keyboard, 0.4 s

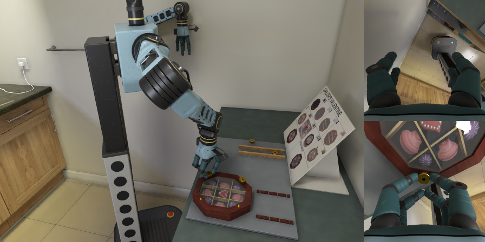R 65 597 780, -6 100 7, -77 0 -63, 18, tips 19 -18 131, 19 16 130, -19 6 127, -19 -7 127. L -5 286 1473, 0 100 0, 25 0 -97, 106, tips 19 61 131, 19 -61 131, -19 -61 131, -19 61 131. Base. Camera 662, -2 44 90, 100 4 0

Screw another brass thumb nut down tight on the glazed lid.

R> d13 w2 e47 x15
